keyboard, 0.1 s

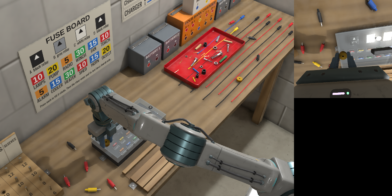R -136 1072 809, 0 100 0, 69 0 72, 24. Base. Camera 1150, 1 72 69, 100 -1 0

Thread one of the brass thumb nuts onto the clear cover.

> f1 e3 x24
